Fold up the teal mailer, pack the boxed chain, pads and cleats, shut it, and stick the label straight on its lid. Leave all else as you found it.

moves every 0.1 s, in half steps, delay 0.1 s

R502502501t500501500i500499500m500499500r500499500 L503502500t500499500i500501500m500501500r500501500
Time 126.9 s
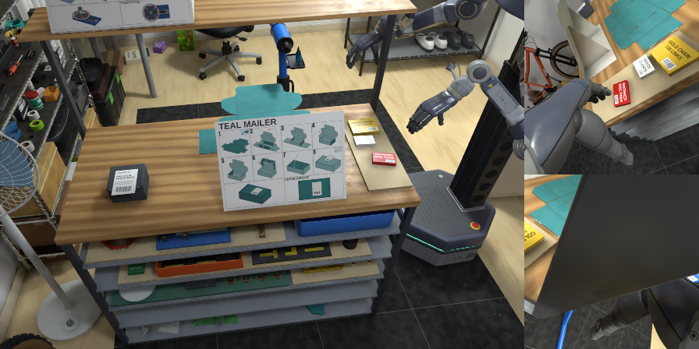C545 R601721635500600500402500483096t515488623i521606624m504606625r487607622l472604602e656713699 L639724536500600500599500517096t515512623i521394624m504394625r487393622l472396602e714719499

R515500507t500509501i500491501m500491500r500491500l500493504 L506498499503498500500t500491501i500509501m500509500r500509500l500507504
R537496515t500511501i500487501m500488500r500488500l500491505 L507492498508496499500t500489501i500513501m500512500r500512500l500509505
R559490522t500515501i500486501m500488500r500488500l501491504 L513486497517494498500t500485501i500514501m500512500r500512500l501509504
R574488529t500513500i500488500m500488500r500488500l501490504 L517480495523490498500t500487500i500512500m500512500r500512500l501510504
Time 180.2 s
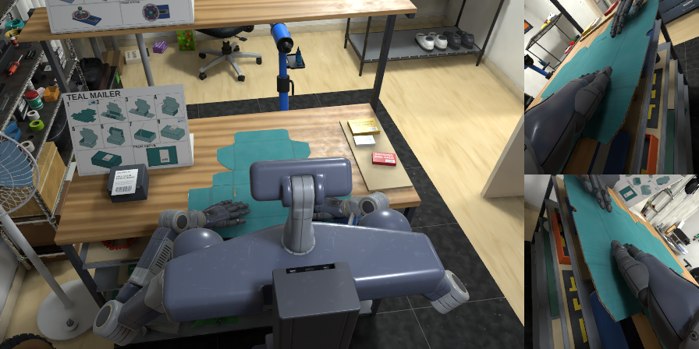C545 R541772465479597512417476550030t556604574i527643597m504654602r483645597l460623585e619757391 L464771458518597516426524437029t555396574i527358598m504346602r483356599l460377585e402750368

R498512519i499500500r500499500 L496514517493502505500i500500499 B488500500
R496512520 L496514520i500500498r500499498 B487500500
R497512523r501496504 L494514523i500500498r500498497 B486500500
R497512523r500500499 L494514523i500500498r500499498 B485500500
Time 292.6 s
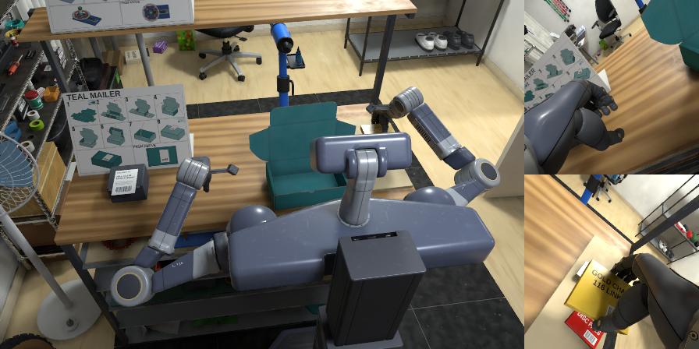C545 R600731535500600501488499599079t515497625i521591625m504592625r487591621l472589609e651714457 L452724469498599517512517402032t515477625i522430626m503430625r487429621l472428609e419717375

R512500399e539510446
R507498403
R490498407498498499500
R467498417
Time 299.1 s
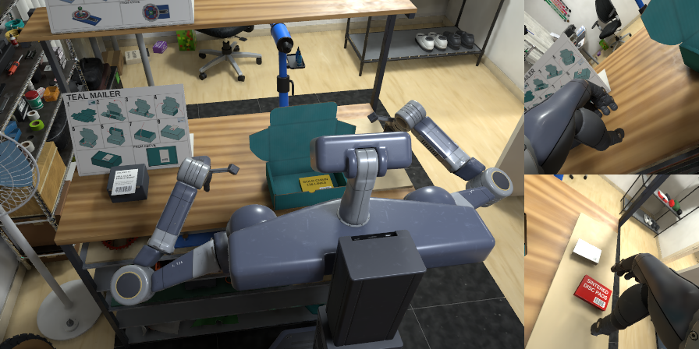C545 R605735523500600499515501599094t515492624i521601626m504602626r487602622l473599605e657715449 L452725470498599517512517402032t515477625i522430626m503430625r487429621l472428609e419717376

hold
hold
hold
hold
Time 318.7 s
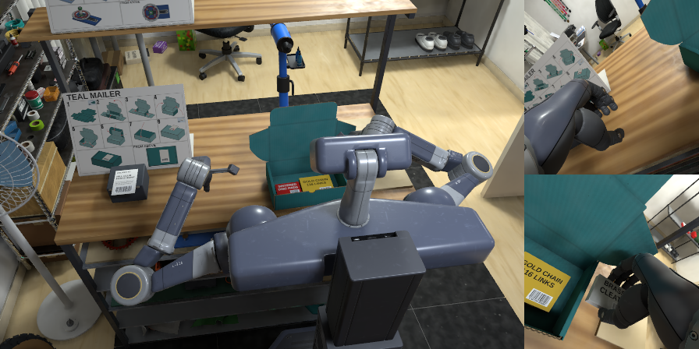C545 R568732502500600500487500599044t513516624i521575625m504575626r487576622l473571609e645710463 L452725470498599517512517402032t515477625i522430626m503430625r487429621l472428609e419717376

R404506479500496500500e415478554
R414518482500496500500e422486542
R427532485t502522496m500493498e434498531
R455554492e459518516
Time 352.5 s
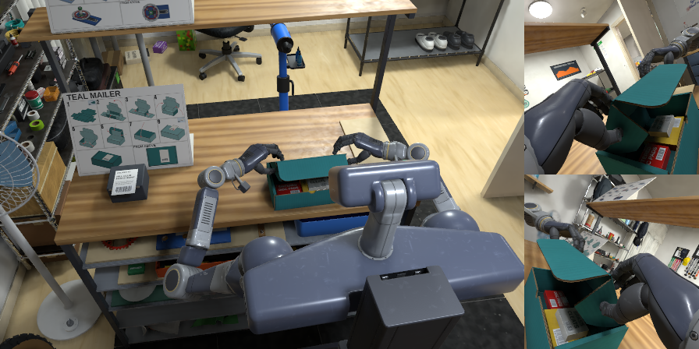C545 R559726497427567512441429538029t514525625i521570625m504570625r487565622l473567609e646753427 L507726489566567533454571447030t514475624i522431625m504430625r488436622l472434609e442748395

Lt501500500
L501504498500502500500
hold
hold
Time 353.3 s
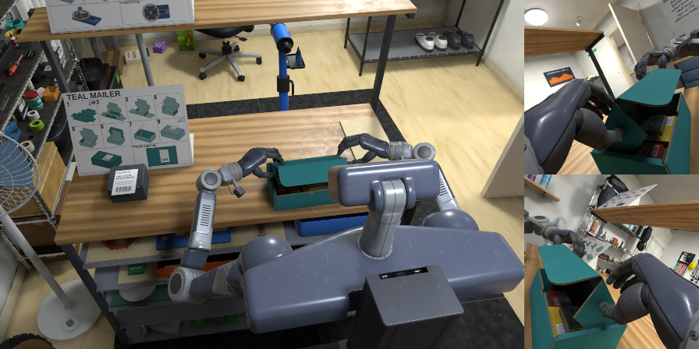C545 R565725495428568511440430539040t515520625i521575626m504576625r487571623l472575610e648752425 L506728487569566530452573452031t514476624i521429626m504430625r488435622l472434609e444752395

R506488487487528481500m500514500l500517498e542456498 L495506496500508503500t500504500i500498500m500496500r500496500l500496500
R504488485487528481500r500512499l501508498e543446504 L495506496500506503500t500505500i500497500m500495500r500495500l500495500
R504488485487528481500r500508499l501503499 L498508496504502495500t501514500i500490499m500489500r500486500l500484500
R504488485487528481500l500501500 L500512497508496491500t502521500i500481499m500483500r500479500l499479499
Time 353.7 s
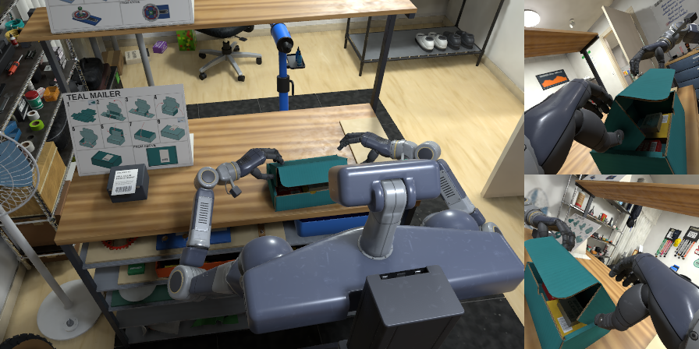C545 R566722493442579518441444558069t515505625i521589626m504589625r487588622l473591608e657742424 L506729487570565528450574455044t514482624i520422625m504423625r488428622l472426610e445752395

R504488485487528481500 L499512494509492489500t501516500i501480499l501483499
R504488485487526481500 L499510494510492490500t501508500i501485499r500489499
R504488485487526481500 L499510494510496490500t500501500l501498499e513518487
R504488485487528481500 L500510497508498491500i501499500l500499500e512512492
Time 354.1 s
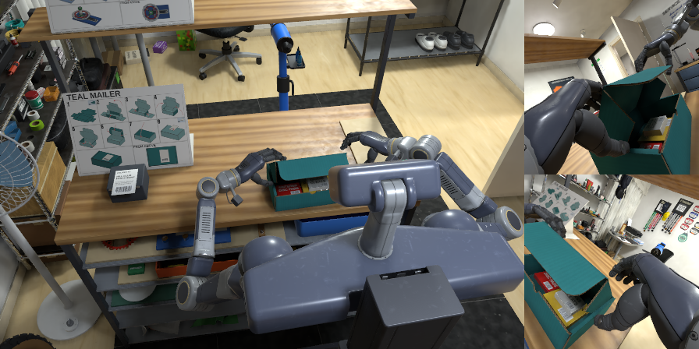C545 R568720491456587520446456572070t515504624i521589626m504590625r487590621l472592608e661732427 L506731486573558535457580457077t515498624i521401624m504410625r488410622l472408608e449758392

R503488487484528482500 L500508497506498492500i501502500r500499500e514512496
R503488487484528482500 L503508497505500494500t500499500i501503501r500502500l500501501
R503490487487528481500e488410534 L504510498504502495500t500495500i500507502m500502500r500503500l500503501
R503490487488528480500 L506516499501506498500t500492500i500510502m500503500
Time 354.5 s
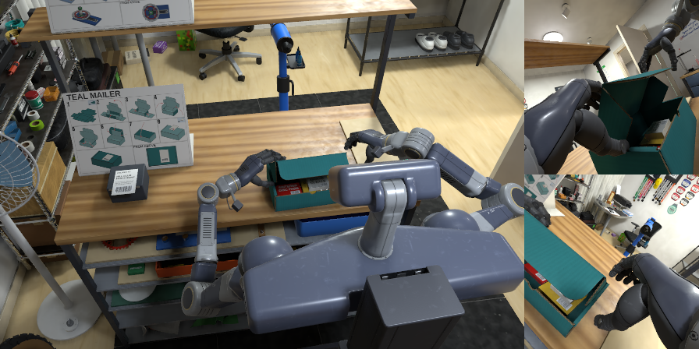C545 R569717488475595517460474588070t515504624i521589626m504590625r487590621l472592608e662710435 L506732486576552538463584461074t515494625i521400624m504409625r488411621l472410609e453762390

R503490487487528481500 L504520501t500495500i500509501
R503488490487528481500 L504522501i500508501m500503500r500504500l500501500
R503490490485528480500e457436537 Lt500502500
R494490488487526481500e446454544 Lt499505500
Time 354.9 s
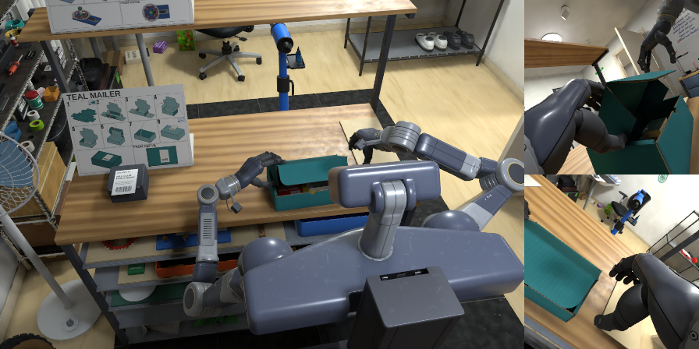C545 R570715485490599512475486596070t515504624i521589626m504590625r487590621l472592608e657697440 L506734486577552537462584462061t516485624i521405625m504412625r488414621l473415610e453762390

R459496487492516488500 Lt499507500i500504500
R423500487497506495500 Lt499508500
R405502487
R400504486e405466541 Lm501500500
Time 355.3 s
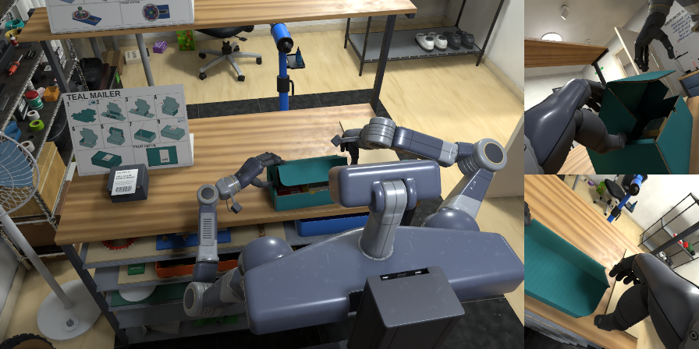C545 R559714483499600507485493599070t515504624i521589626m504590625r487590621l472592608e643689451 L506734486577552537462584461061t516485624i521405625m504413625r488415621l474417611e453762390

R402506487500500500500e404470533 Lt499509500
R404508489e403478527
R404516497e407490522 Li500503501
R414522505e415498516 Lm499500500
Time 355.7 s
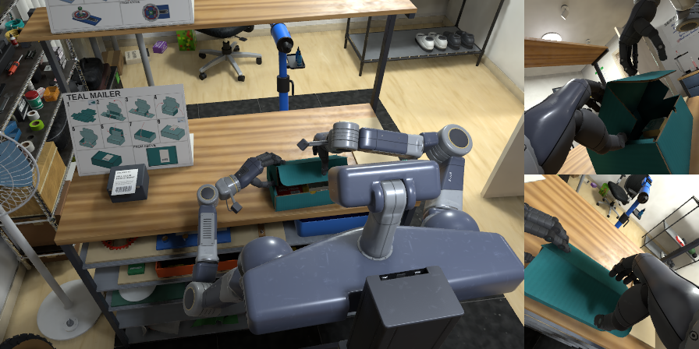C545 R535715481499600507485493599070t515504624i521589626m504590625r487590621l472592608e616683460 L506734486577552537462584461061t516485624i521405625m505413625r488415621l474417611e453762390

R449518505e451498506
R486508501e486498501
hold
hold
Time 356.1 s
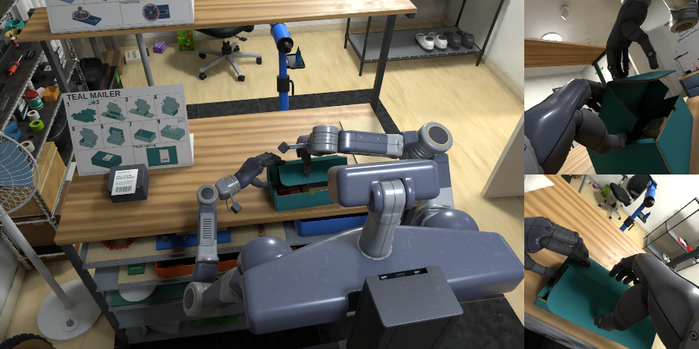C545 R528718481499600507485493599070t515504624i521589626m504590625r487590621l472592608e610683461 L506734486577552537462584462061t516485624i521405625m504412625r488415621l474417611e454762390

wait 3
R503502500
hold
hold
R506516499509498502500
R509530502516496505500
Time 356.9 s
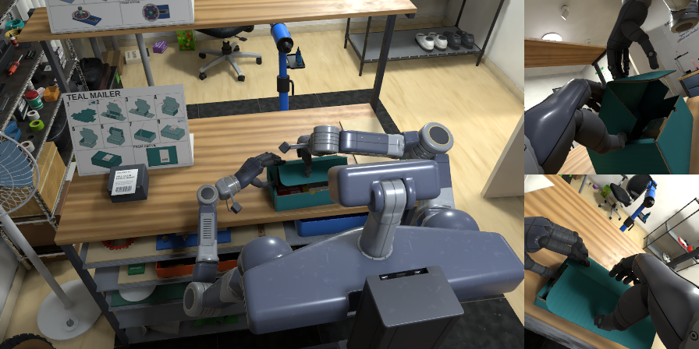C545 R528719482498600509484490598070t515504624i521589626m504590625r487590621l472592608e611684461 L506734486577552537462584462061t516485624i521405625m504412625r488415621l474417611e454762390

R506528505518498507500
R502520510515498504500
R499514514
R499512517
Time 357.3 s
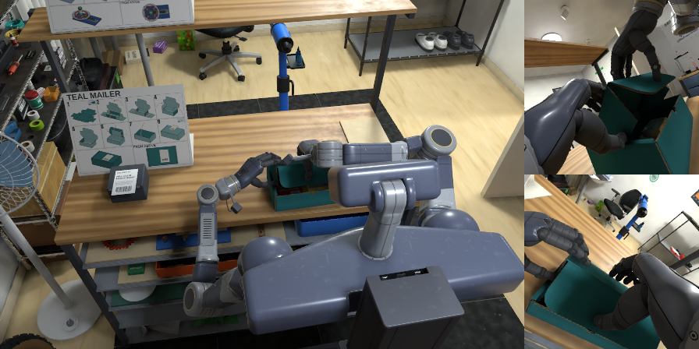C545 R528723484495598519483480596072t516503624i521589626m504590625r487590621l472592608e613687461 L506734486577552537462584462061t516485624i521405625m504412625r488415621l474417611e454762390

R499512517497500500500
R500512518496500499500t499503500
R499516517493500497500t499504500
R500518516490500497500e494500501
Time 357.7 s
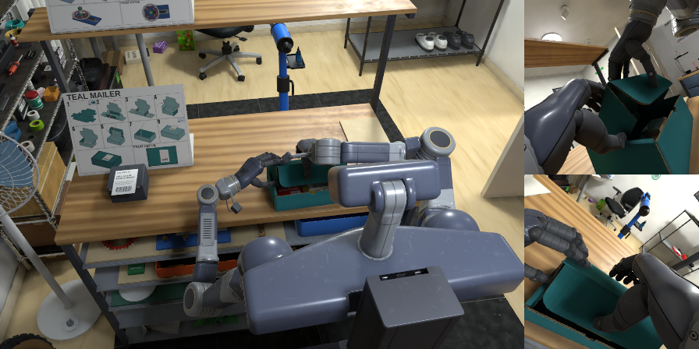C545 R528725487496599517483483597074t516500624i521589626m504590625r487590621l472592608e613688462 L506734486577552537462584462061t516485624i521405625m504412625r488415621l474417611e454762390

R500522516487502497500t499506501e494500501
R501524511488500498500
R500526503497500500500t499506501
R504526495507500501500t499507500 Lt499509501i500505500m500501500r500498500l499493498
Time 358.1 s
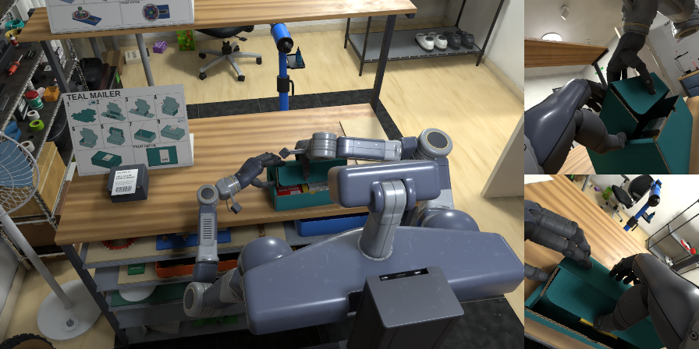C545 R528730489498600508483491598072t515502624i521589626m504590625r487590621l472592608e612690462 L506734486577552537462584462060t516484624i521407626m504412625r488415621l474417611e454762390

R503524490513500503500 Lt499506501m500504500r500504500l499500498
R504524488516500505500t500504500m500499500r500495500l500495501 Lt499512500m500499500r500496500l499493498
R504524488515500504500t501506501i500497500m500497500 Lt499517500i500499500m500496500r500493500l499493498
R503522490510500503500t501505501 Lt499520499m500495500
